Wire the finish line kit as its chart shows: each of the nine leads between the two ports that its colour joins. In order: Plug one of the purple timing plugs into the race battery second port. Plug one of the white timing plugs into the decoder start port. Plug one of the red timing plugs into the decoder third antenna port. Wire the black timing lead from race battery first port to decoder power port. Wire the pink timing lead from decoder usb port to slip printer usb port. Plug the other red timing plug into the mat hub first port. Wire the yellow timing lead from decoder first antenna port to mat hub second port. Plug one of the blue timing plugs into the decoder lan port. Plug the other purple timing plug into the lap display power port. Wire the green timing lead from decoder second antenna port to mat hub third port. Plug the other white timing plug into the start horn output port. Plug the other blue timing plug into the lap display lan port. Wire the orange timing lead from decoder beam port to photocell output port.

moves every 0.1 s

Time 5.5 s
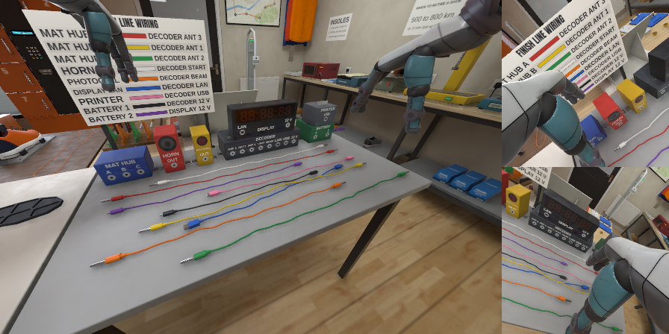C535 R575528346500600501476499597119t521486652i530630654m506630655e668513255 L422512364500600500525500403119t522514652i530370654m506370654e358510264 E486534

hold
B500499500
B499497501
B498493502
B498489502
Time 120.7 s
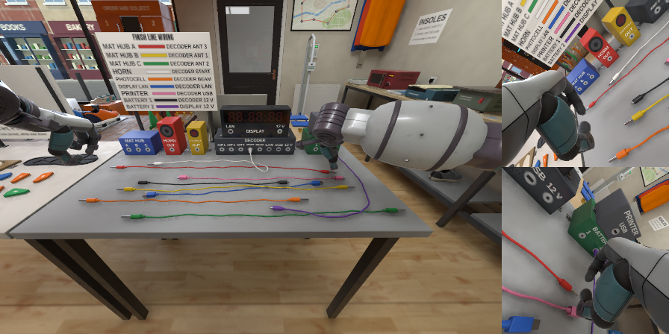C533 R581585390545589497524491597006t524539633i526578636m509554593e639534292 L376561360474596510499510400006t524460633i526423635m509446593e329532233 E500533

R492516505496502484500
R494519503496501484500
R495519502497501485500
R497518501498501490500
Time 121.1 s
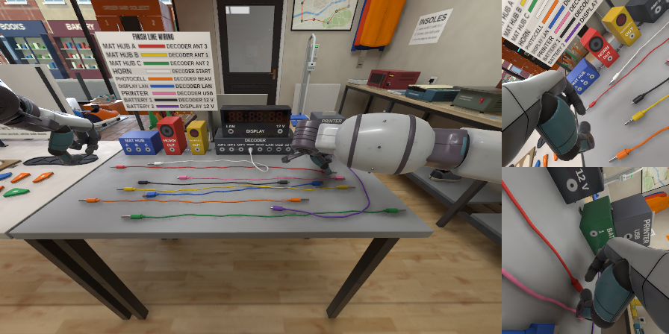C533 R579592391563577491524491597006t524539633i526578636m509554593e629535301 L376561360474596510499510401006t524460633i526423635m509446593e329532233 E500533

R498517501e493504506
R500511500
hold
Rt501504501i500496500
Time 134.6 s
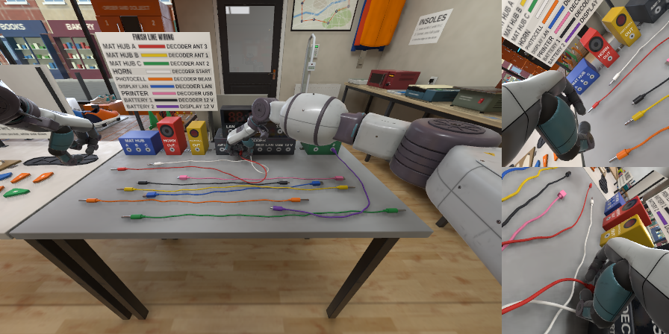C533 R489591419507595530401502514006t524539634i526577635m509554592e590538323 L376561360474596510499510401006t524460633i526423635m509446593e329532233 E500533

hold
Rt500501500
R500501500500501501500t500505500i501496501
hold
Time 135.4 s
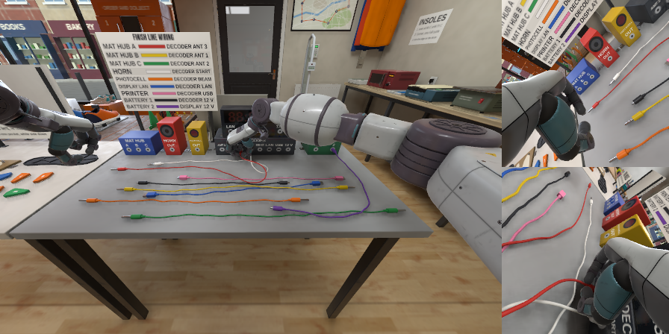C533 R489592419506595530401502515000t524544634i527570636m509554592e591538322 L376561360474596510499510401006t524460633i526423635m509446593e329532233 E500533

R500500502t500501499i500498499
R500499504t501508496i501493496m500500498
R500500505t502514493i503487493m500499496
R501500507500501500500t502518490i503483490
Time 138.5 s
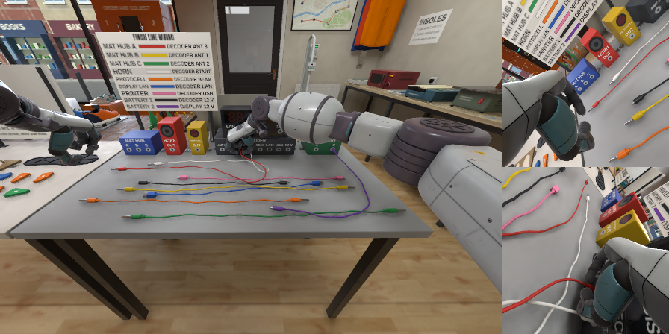C533 R489591424507595530401502516004t524541633i527576636m508555593e587538324 L376561360474596510499510401006t524460633i526423635m509446593e330532233 E500533

R501492498t500497501i500501500
R500485498502500501500i499502500
R500479499505500501500t500499500e510488496
R500477498508500502500t501501500e514486495
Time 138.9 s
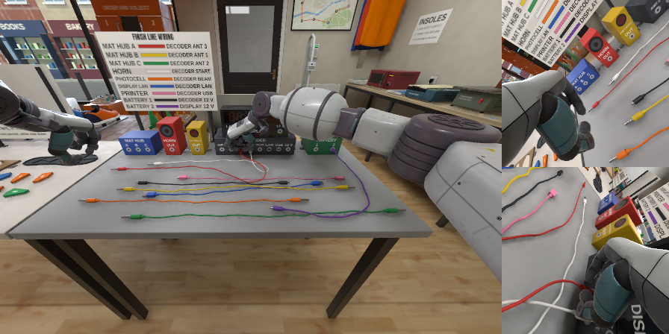C533 R489585423506594534401501516007t524538634i526577636m508555593e590535323 L376561360474596510499510401006t524460633i526423635m509446593e329532233 E500533

R500477496511500502500
R500478494513500503500
R500480492513500503500t500500499
R501486494509500502500
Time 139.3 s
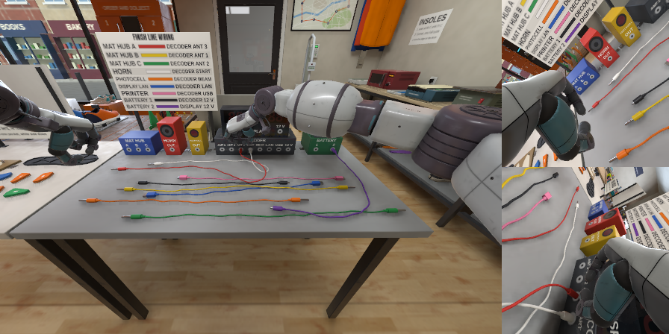C533 R489576422503587549401495516007t525539634i526577636m508555593e598531319 L376561360474596510499510401006t524460633i526423635m509446593e329532233 E500533

R500493497
hold
hold
hold
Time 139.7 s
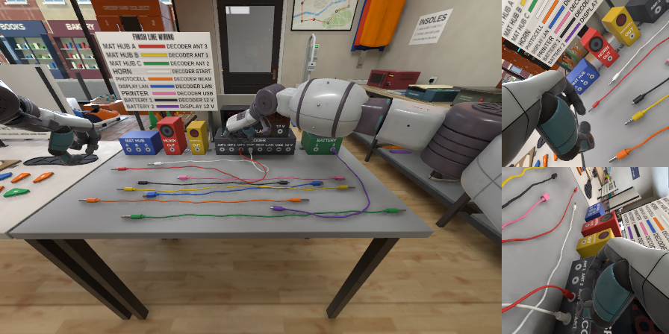C533 R489574421502585552401493515007t524539633i526577636m508555593e600530318 L376561360474596510499510401006t524460633i526423635m509446593e330532233 E500533

hold
R505499489 L502501501t500501500
R510498479500501501500e521493490 L504504502
R514497472500506501500 L506505503
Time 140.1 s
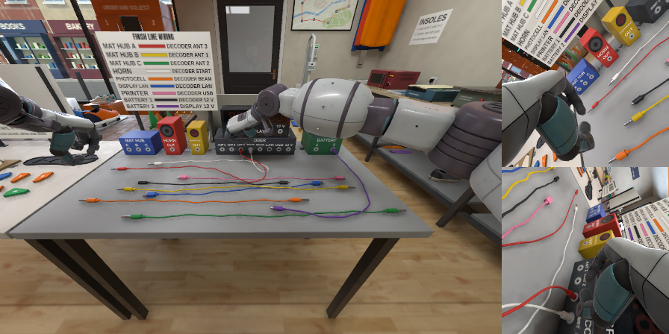C533 R491573417502585552402493516007t524539633i526577636m508555593e604529316 L377562360474596510499510401006t524461633i526423635m509446593e330532233 E500533

R516496469499512501500 L507505503500500501500
R517496469499516502500 L507506505
R518497472498518502500 L508508506500500502500
R518498474498519502500 L510508507500500502500
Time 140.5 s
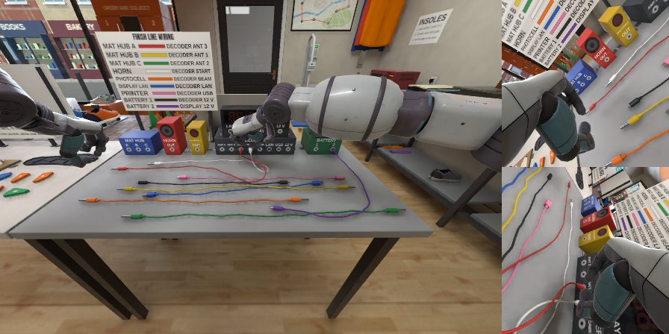C533 R498572404511586550407491536007t524539633i526577636m508555593e614524310 L379564362472596510499510400006t524461633i526423635m509446593e330531237 E500533

R519499476498519502500e514493490 L512508507500500502500
R520499478498519502500 L512508508500500502500
R521498479498519502500 L514508509500500503500
R522499481498519501500 L515508510500500503500
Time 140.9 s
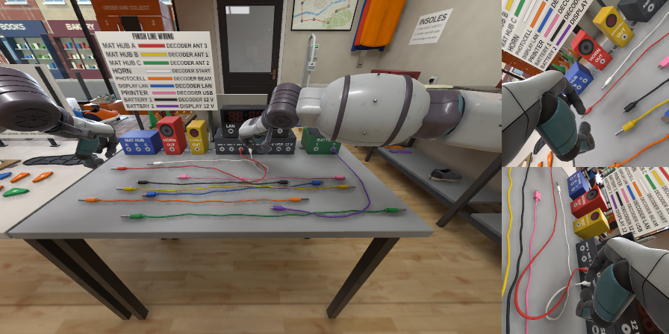C533 R507571394521588544421488561007t524539633i526577636m508555593e621522306 L385567366469595510499510400006t524461633i526423635m509446593e332530243 E500533

R523500484498520501500 L515510510499500503500
R523501485498520501500e506496495 L513512509
R522501486498519501500e506495495 L512514508500500502500
R522502487498519501500e503497497 L510514506500500502500
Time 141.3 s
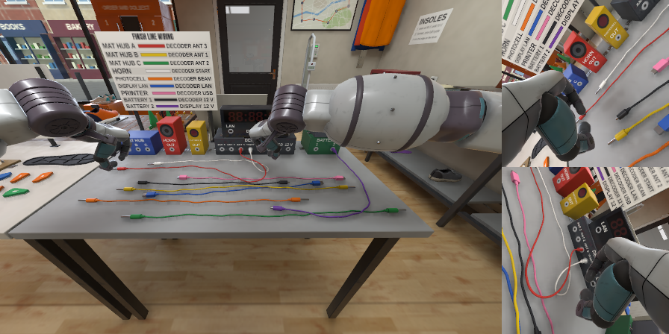C533 R517571387529589535442488580007t524539633i526577636m508555593e624522303 L390572369466594509499509400006t524461633i526423635m509446593e334529250 E500533

R521505487498519501500e502497498 L509514505500500502500
R520507487498519501500 L507513505
R519508488498520501500 L506514504500500501500
R517509488498520501500 L504512503500500501500
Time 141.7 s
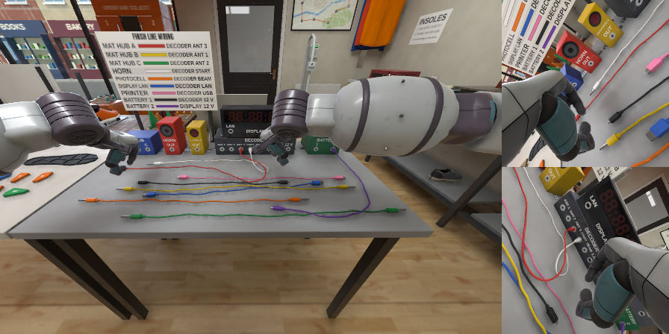C533 R527574381534591524467488594007t524539633i526577636m508555593e625522302 L393578372464593508499509400006t524461633i526423635m509446593e336530254 E500533

R516511488498519501500 L504511502
R515513489497519501500e496502504 L503510501500500501500e500499503
R514515490497518501500e494502505 L502508501e500497503
R512515490498514500500 L501506501
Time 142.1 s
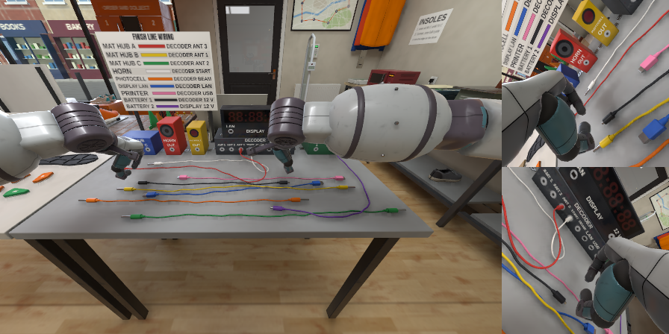C533 R533579376536593512494490599007t524539633i526577636m508555593e624523303 L395582372463592508499508400006t524461633i526423635m509446593e337530256 E500533

R510515490499508500500 L501506501
R506510494
hold
R500500500
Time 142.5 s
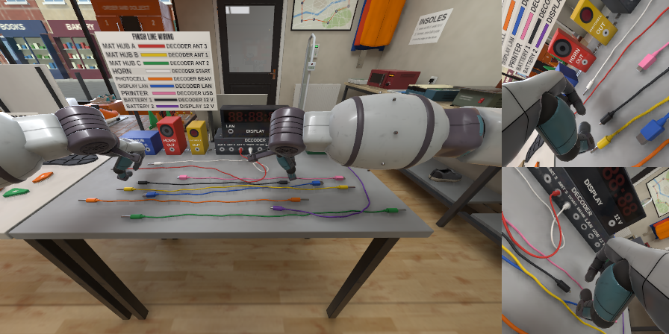C533 R536583373536593509501490600007t524539633i526577636m508555593e625525303 L395583373463592508499508400006t524461633i526423635m509446593e337530256 E500533

hold
hold
hold
R495507501499501500500 L505508502500498500500
